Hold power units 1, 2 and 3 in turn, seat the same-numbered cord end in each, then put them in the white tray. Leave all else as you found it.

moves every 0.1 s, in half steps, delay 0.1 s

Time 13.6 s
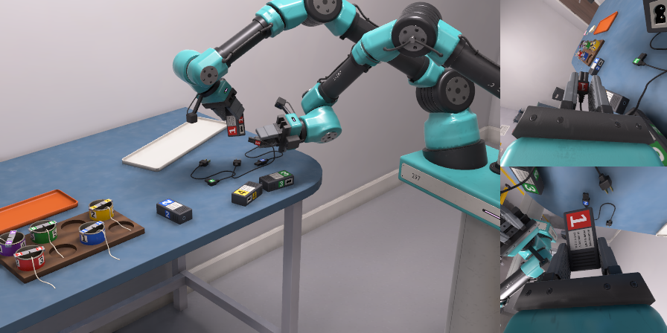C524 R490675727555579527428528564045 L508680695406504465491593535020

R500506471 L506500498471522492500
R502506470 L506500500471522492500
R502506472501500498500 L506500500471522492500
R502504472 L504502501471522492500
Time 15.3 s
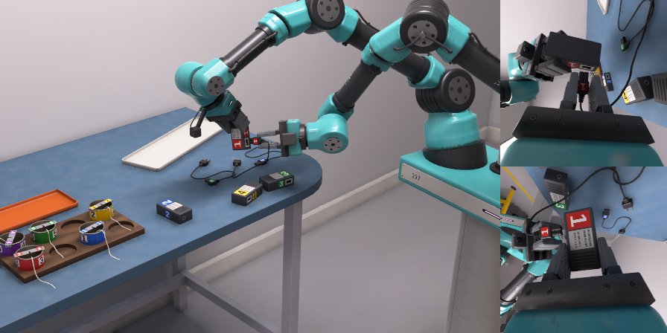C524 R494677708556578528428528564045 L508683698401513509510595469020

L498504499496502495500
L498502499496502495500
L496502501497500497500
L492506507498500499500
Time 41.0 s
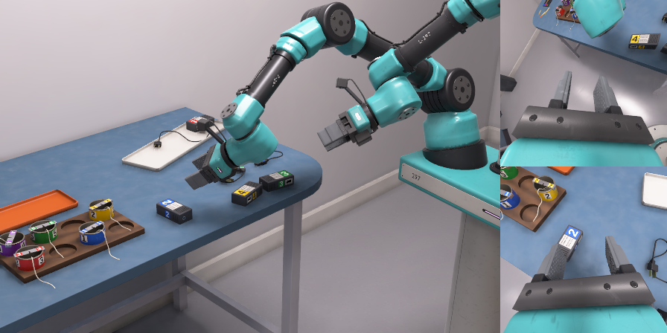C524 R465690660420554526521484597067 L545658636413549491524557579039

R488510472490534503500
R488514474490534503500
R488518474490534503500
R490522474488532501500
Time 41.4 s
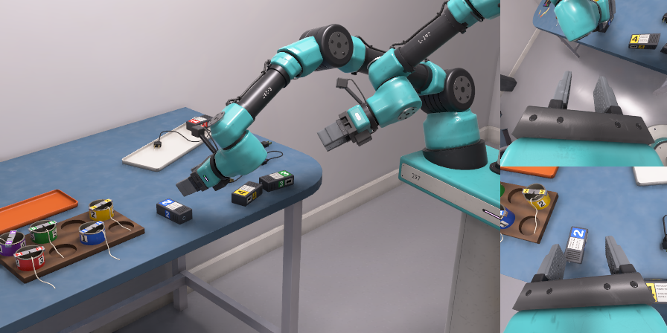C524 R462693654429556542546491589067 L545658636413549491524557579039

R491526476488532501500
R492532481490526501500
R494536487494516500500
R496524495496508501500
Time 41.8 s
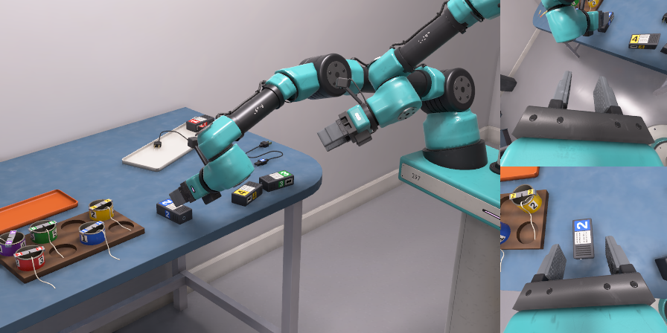C524 R461699649440560553565499576067 L545658635413549491524557579039

hold
R500498500500500500500
hold
hold
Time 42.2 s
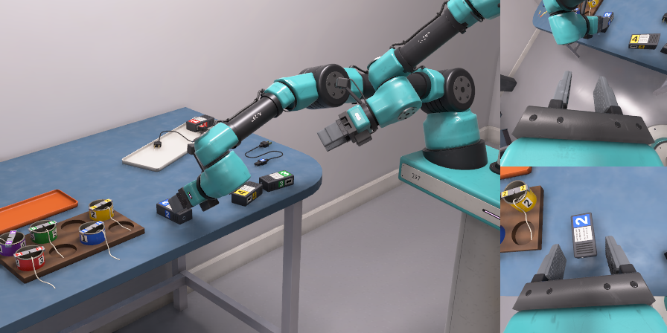C524 R460702649441560554568500573067 L545658636413549491524557579039

R494508502
R488520508501502502500
R486528510
R490528507
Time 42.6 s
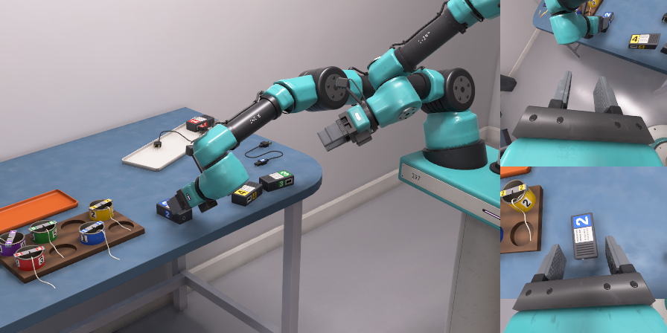C524 R459703649442560555568500573067 L545658636413549491524557579039

R492524507
R493524506
R495520506
R497512503
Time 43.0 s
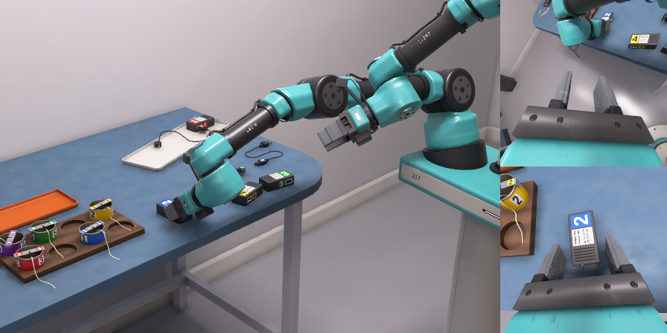C524 R457709651442560555569500573067 L545658636413549491524557579039

R498506501
hold
hold
R500500500500500500460
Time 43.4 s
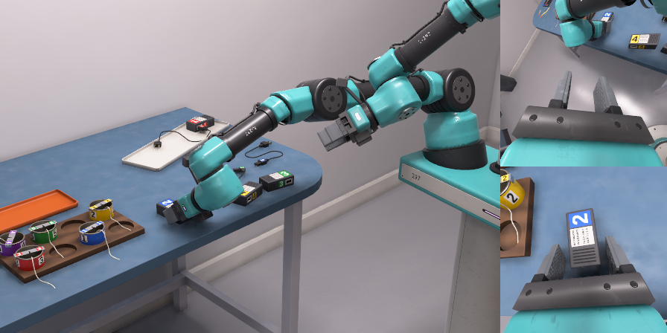C524 R457711651442560555569500573067 L545658636413549491524557579039

R500500500500500500460
R500500500500500500460
R500500500500500500460
R500500500500500500460
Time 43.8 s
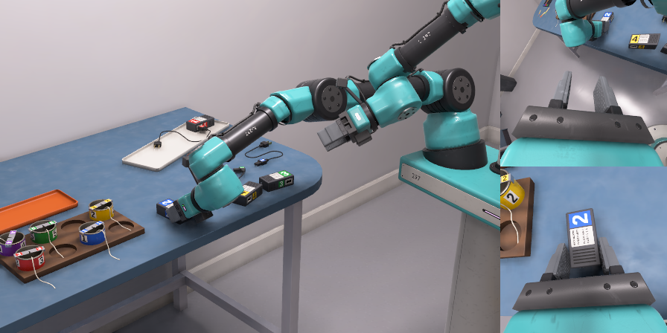C524 R457711651442560555569500573045 L545658636413549491524557579039

R500500500500500500490
R500500500500500500490
R500500500500500500490
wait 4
R500486500
R501466502
R505438515496504501500
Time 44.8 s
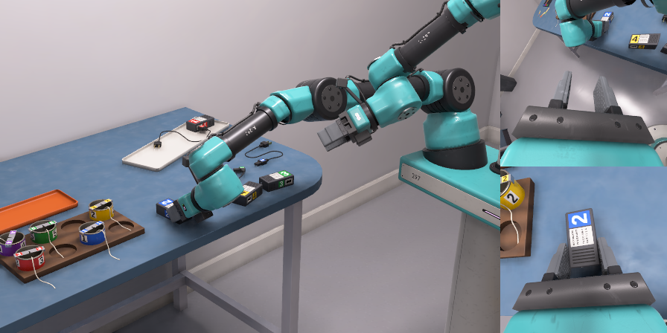C524 R457710651442560555569500573045 L545658636413549491524557579039

R510420535494510500500
R517420558489516499500
R523432577485522500500 L499502502
R526442588484524501500 L495504518504494501500
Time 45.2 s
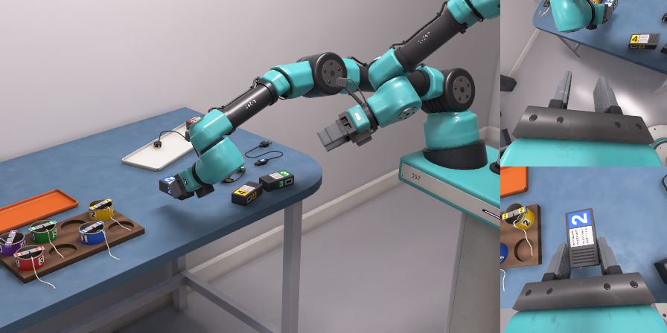C524 R459695658445562555573504568045 L545658635413549491524557579039

R527448592483526499500 L490508536507488502500
R526454596483528499500 L481516562511482503500
R528458594481528499500 L474522581513478502500
R528462596481528499500 L472522588515476502500
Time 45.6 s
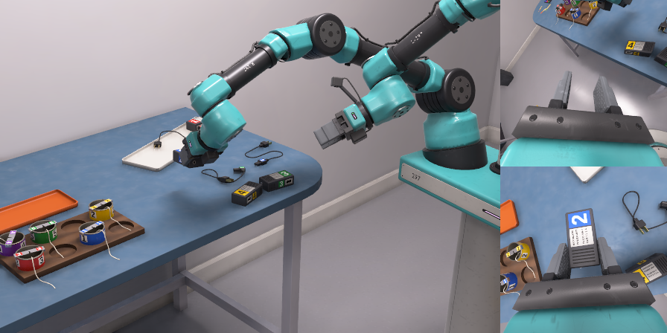C524 R464683678455570556584513552045 L542660643414548487516553583039

R529464598482528501500 L472524590516474504500
R529468598482526501500 L474526589516474504500
R528468600481528499500 L473528593516474504500
R529472598481528499500 L472526590516474504500
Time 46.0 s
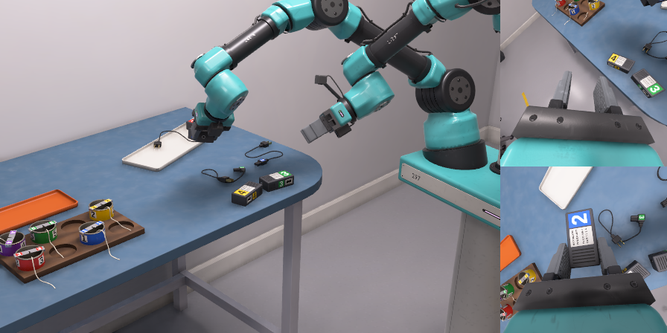C524 R471676700465577553593520532045 L536665663416549475498543590039

R529474600481528499500 L472528590516474504500
R529474598481528499500 L474528589516474504500
R527476598479528500500 L473530591516476504500
R526476596481528499500 L474530587514476504500
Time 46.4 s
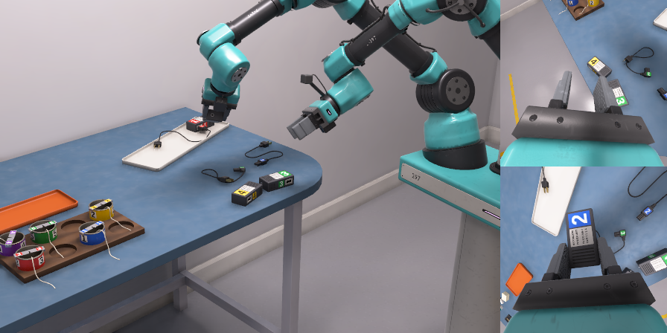C524 R476671719475584548597523511045 L531671681420550466480533592039

R527478598482528501500 L474532587514474504500
R527482598480528502500 L474534589516476504500
R528486594481526499500 L474534589516476504500
R522494573485520500500 L474536587516476504500
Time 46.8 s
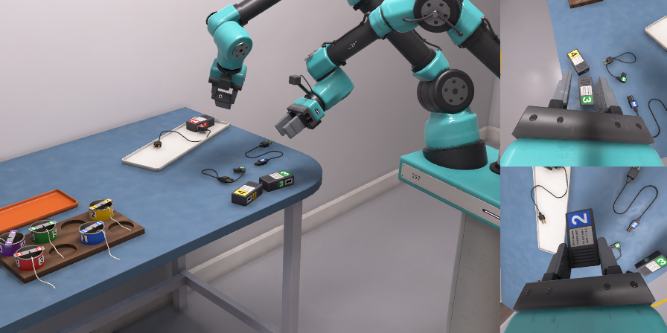C524 R483665744484591537596523484045 L524679703427552455459520589039

R514500548490514501500 L475540586516476504500
R505502526496508499500 L475544585516476504500
L476548582514478504500
L477554578514478504500
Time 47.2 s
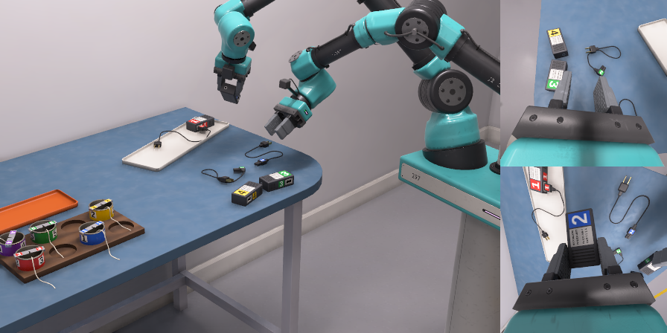C524 R487665756489594531593521471045 L518688722435556448442509581039

L481558570511482503500
L486554546507488502500
L492544523505494503500
L496522507
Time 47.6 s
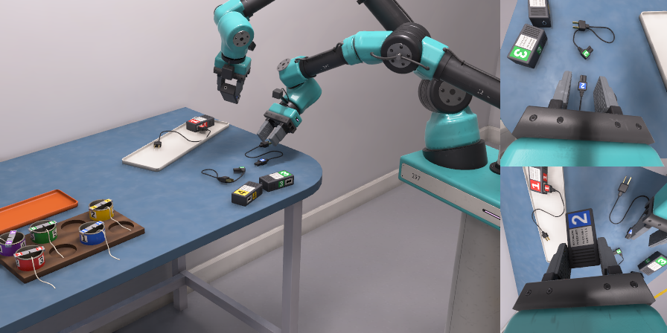C524 R487665756489594531593521471045 L514700737442559444431501573039

hold
L500500500
hold
L499504498
L496520493
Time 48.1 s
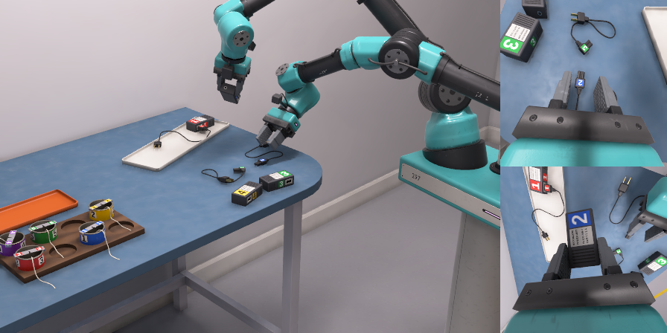C524 R487665756489594531593521471045 L514703738442559444431500572039

L493536490498502501500
L490542488
L491536490
L494526493
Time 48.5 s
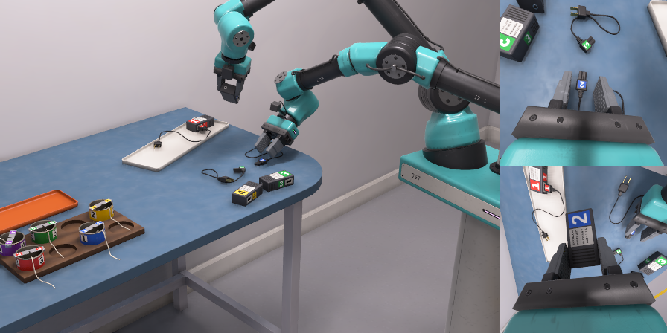C524 R487665756489594531593521471045 L512709736441559444431500573039

L494516495
hold
hold
L500500500500500500461
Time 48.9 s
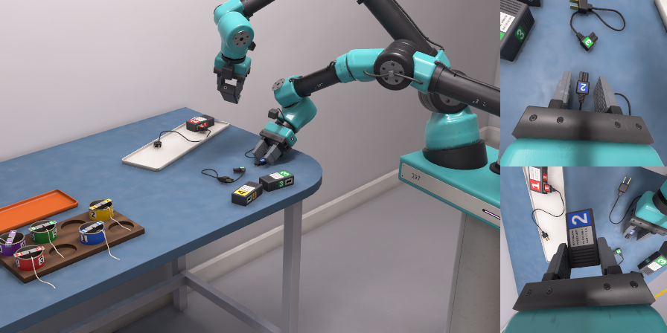C524 R487665755489594531593521471045 L511713735441559444431500573039

L500500500
hold
hold
hold
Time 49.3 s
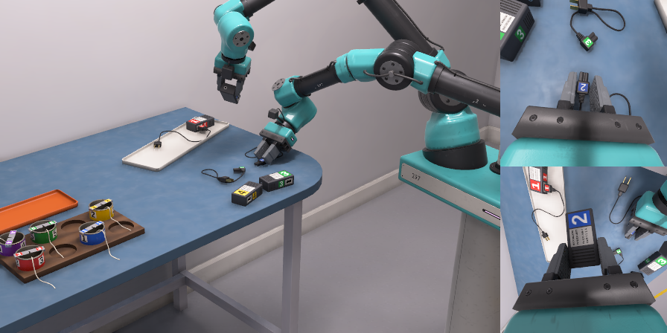C524 R487665755489594531593521471045 L511713735441559444431500573021

hold
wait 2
R497500497 L500486500
R489502493 L500468500
R482504489 L498440501498504501500
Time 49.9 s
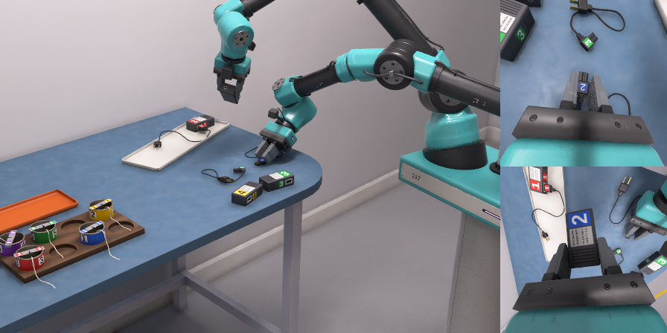C524 R486665755489594531593521471045 L511712735441559444431500573020

R477508484 L496418499494508500500
R476508482 L489420499487516500500
R474506483 L485436500482524501500
R476506482 L484454501478528502500
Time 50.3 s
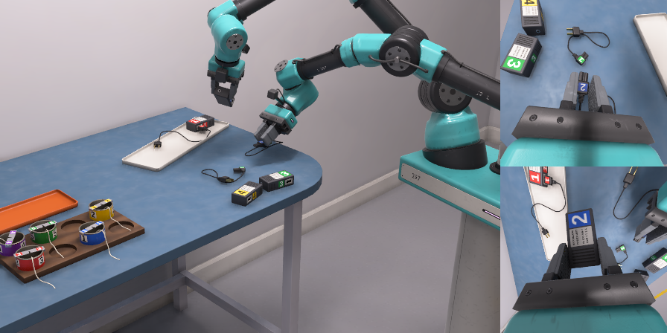C524 R482667752489594531593521471045 L510696735437556446437504577020

R476508482 L482464501478528502500
R474510483 L482476501478528502500
R476508482 L482482501480528502500
R478508482 L480486502480528502500
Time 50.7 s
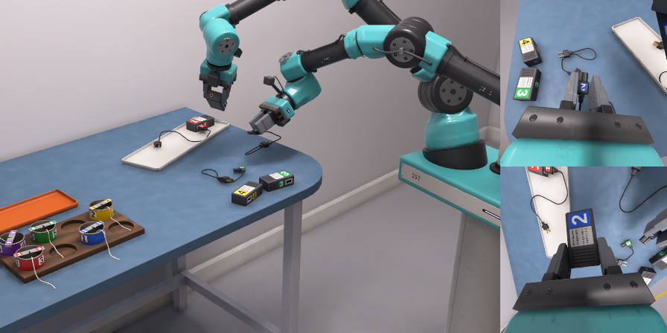C524 R476669748489594531593521471045 L506688735425546452455517587020

R478508482 L480490502480528502500
R477508480 L480492502480528502500
R477508480 L478494502480528502500
R479510479 L476496503478528502500
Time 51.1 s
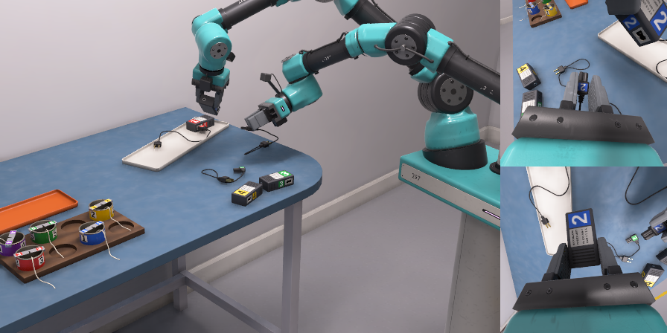C524 R471670744489594531593521471045 L501686735416539463474531591020

R481510478 L476498503478528502500
R484512475 L474500505480528502500
R490514474 L471500507480528502500
R499512475 L467500508480528502500
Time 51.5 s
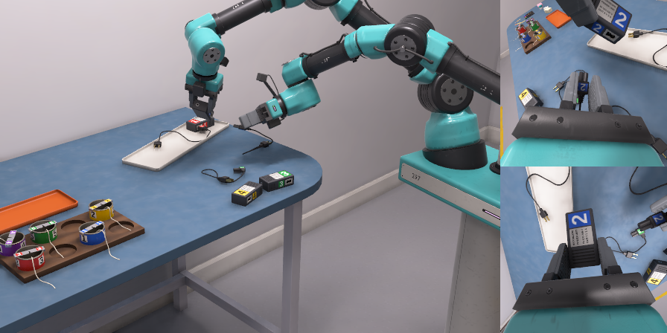C524 R467673740489594531593521471045 L497685736409533474491544589020

R508512477 L463500509480528502500
R512508484 L462498511486522502500
R510504493 L465496510492512500500
R508500498 L479496506
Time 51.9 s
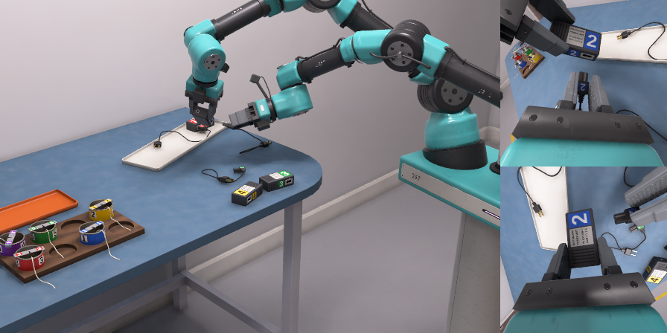C524 R468676734489594531593521471045 L488685738405529490509558581020

hold
hold
hold
L498500501500502500500
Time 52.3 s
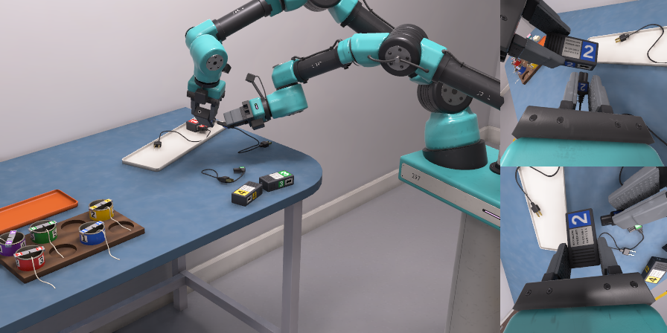C524 R469676734489594531593521471045 L485685739405529491511559580020

L496500499498502499500
L495500497
L496500499499500498500
L488498503
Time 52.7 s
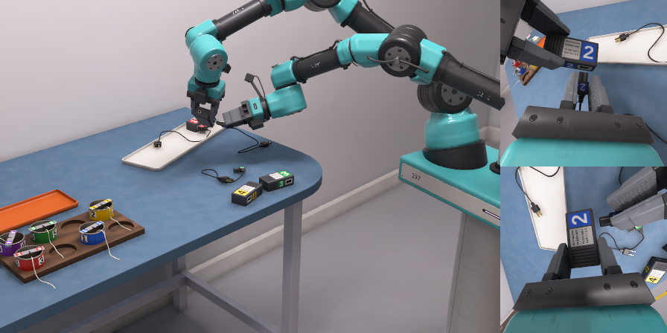C524 R469676734489594531593521471045 L484685739405530492512560579020

L481496506
L479496506
L483496505501500502500
L483498505501500504500
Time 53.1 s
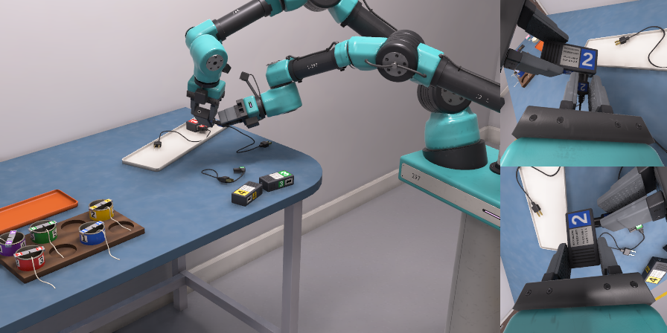C524 R469676734488594531593522471045 L481684740405530492512560579020

L481498506501500504500
L481496506501500504500
L479496506502500506500
L478496504502500506500
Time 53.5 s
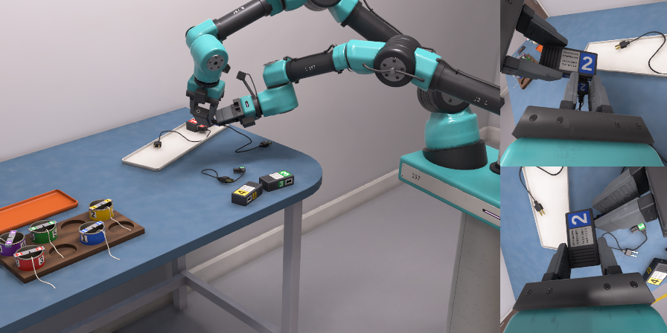C524 R468675734485594532593524473045 L478684741404528491510559580020

L480496504501500504500
L484496503
hold
L496498499499504498500
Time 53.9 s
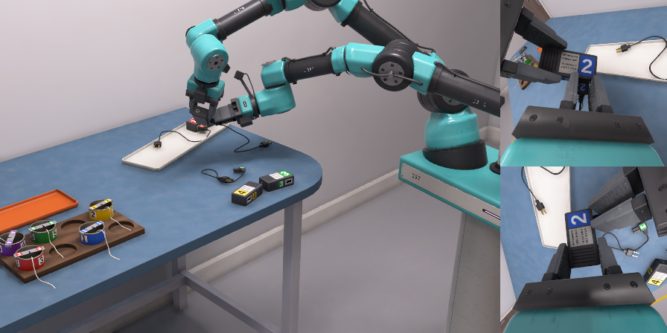C524 R467675734485594532593524474045 L476683742404527489508559580020

L505500494498506494500
L510502493496506495500
R506502498 L514504492496504495500
L511502495
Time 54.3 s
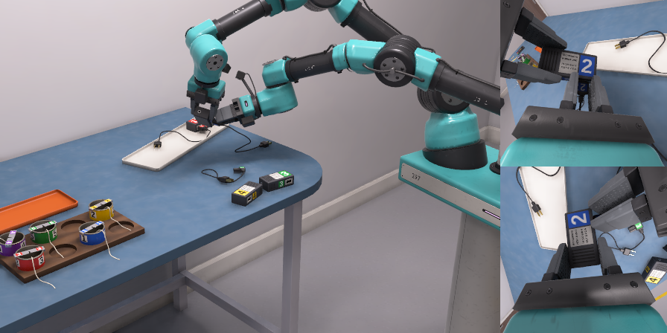C524 R469676734489594531593521471045 L478684741405530492512560579020

L505502496499500498500
L504502499499500498500
hold
hold
L499500498500498500500
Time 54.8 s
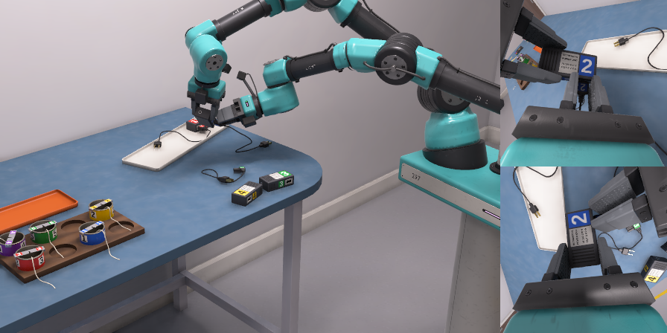C524 R469676734490595531593520470045 L479684740405531493514560579020

L498500501501498502510
L498500501
hold
hold
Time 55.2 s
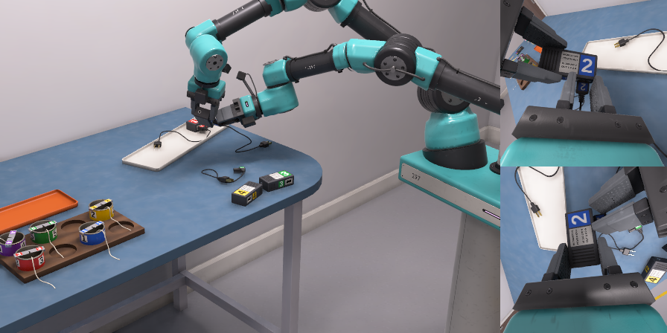C524 R469676734489594531593521471045 L479684741405530492513560579030

L502500499
L510498499
R500498500 L521496500
R499488504502498499500 L539494497
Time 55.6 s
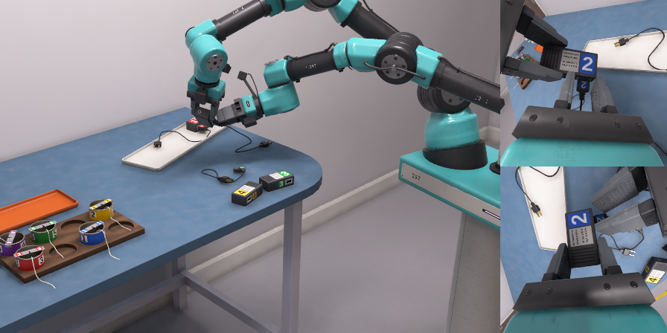C524 R469676734489594531593521471045 L480684740405530492513560579030

R497472511504494501500 L554492492
R497450518505488503500 L570488477502498499500
R497430524509482502500 L582488459503496497500
R497420526511478503500 L579488441505494496500
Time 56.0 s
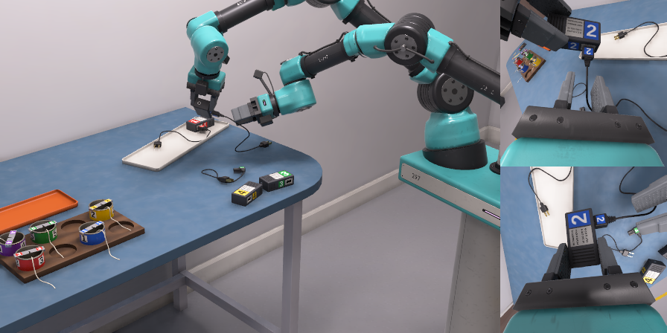C524 R468668737486593533595522478045 L493681737405531492512559580030

R498418528513476502500 L571492429505494496515
R498416528513474502500 L564492421505494496500
R498416530513474502500 L561492415505492496500
R500416529514474504500 L560494413507492496500
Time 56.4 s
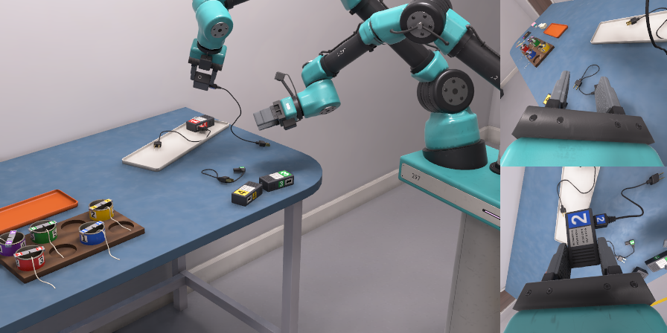C524 R468649743477589539597525499045 L509679721406533490511556582045

R500420527512474505500 L556496415507492496500
R494420523511474503500 L554496409507492496500
R484428515513474502500 L550496408507492496500
R464436498514474504500 L549496406507492496500
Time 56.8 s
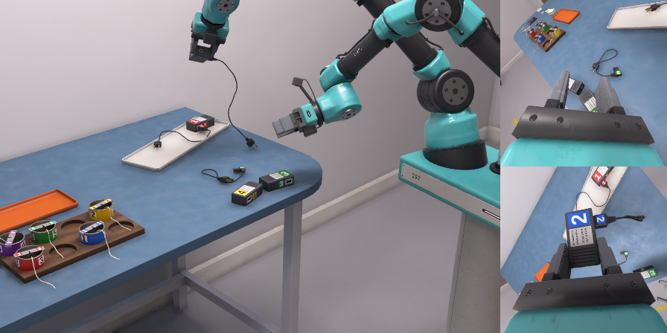C524 R467632749468585541594526520045 L521678702408536487508551586045

R445446485514474504500 L548498409507492496500
R436472475513474502500 L546500407507492496500
R433498472513474502500 L546500407508494498500
R433530472514474504500 L543502406508492498500
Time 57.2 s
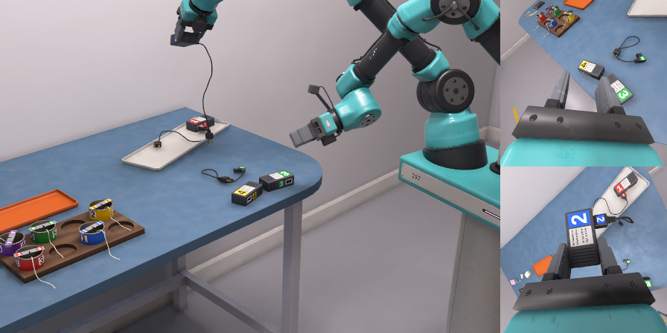C524 R455623745458580542588525541045 L532677682410540484504545589045

R440554474514476504500 L539506413507492496500
R450572479512476505500 L530510433505494496500
R459584483512474505500 L522512454503496497500
R469594488514474504500 L510508478
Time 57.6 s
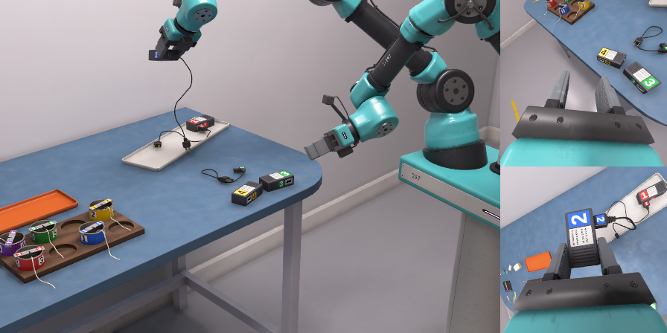C524 R444633740449576541579522557045 L539679666411542482501541591045

R476598490513474502500
R479600494511474503500 L500500500500500500500
R479598494511476503500
R479598494511474503500
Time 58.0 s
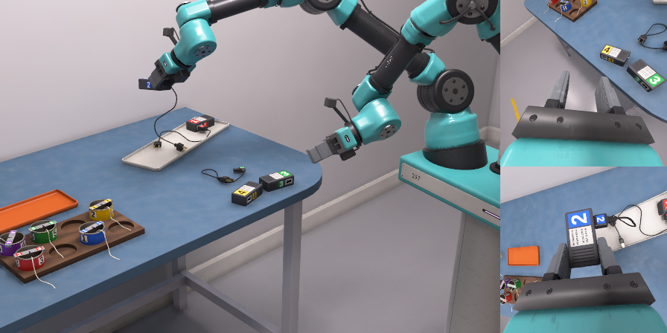C524 R437656738439570537564516575045 L541679663411543482501540591045

R480598497511474503500
R479598498514474504500
R479600498514474504500
R479600500511476503500
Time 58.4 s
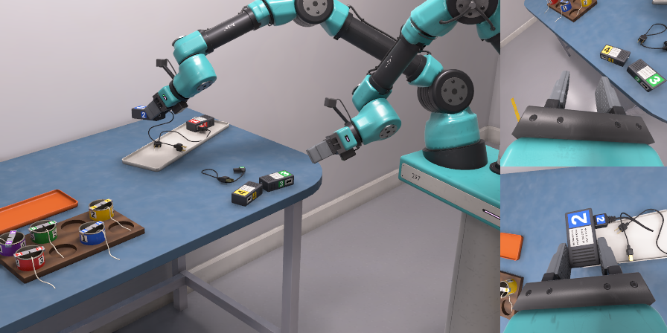C524 R432676737431566531549510587045 L541679663411543482501541591045

R484598503511476503500
R494594502511476503500
R503588503511480503500
R505572503507488502500
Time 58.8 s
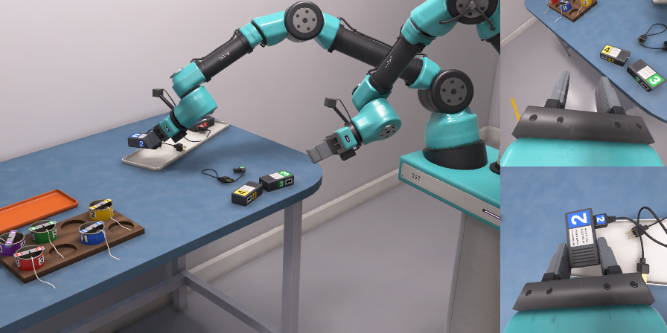C524 R429697737425562523532503595045 L541679663411543482501541591045

R504550501502494501500
R504530501502496499500
R502514499
R500504500
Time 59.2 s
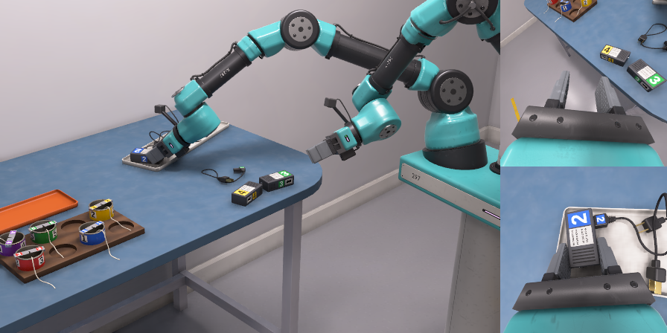C524 R430710738423561520525499597045 L541679663411543482501541591045

R500502500
hold
R500502500500500500500
hold
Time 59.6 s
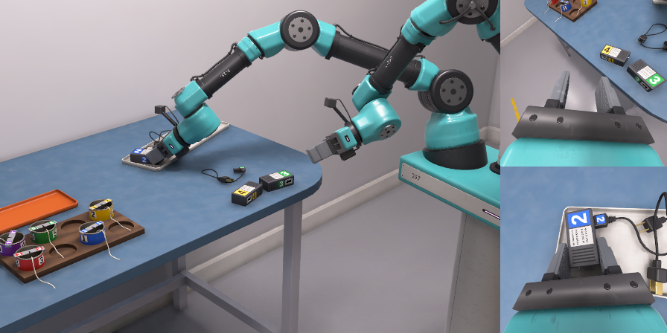C524 R430710738423560520525499597045 L541679663411543482501541591045

hold
R500502500500500500512
hold
R500502500499500498500
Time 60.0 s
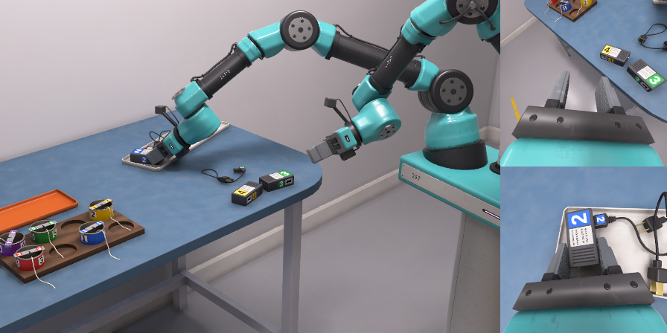C524 R430710737422560520525499597050 L541679663411543482501541591045

R500500500
R500498500 L500500500500500500490
R504486499
R510472497
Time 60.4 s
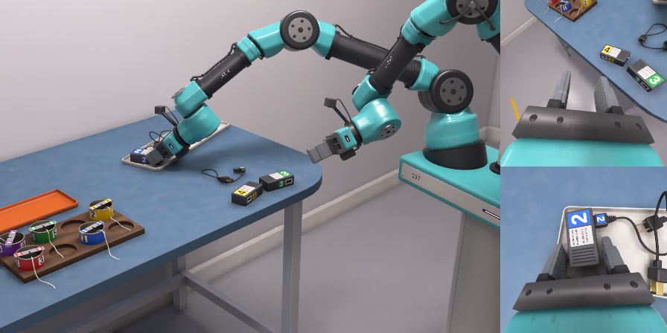C524 R430710737423560520525499597057 L541679663411543482501541591037

R519450492
R528432490500496500500
R548434480499488498500
R569446467501480496510
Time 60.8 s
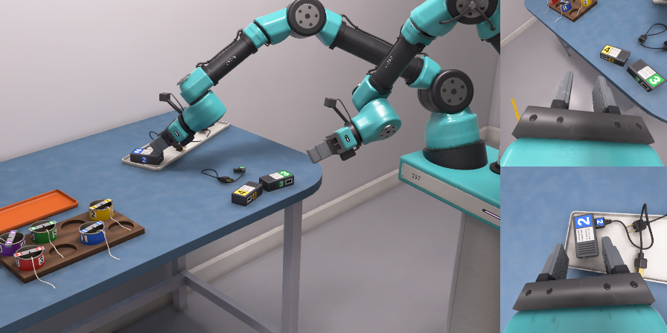C524 R435698735422560518522499598057 L540679663411543482501541591035

R583460457501476496500
R589470455501474496500
R591480454500472494500
R595486455500472494500
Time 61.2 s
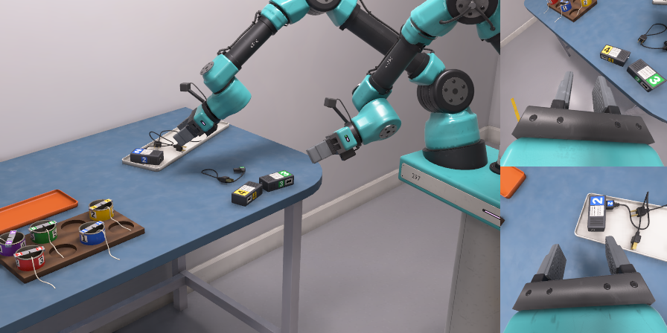C524 R453690726422563504504498600067 L540679663411543482501541591035

R593490454501472496500
R593494454501472496500
R595500453500472494500
R593502456500474494500
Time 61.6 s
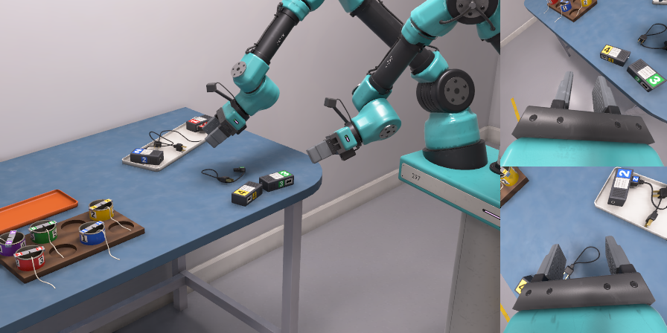C524 R474688716425565488482498598067 L541679663411543482501541591035

R595506455501474496500
R595510455501472496500
R591516456501472496500
R591522456501474496500
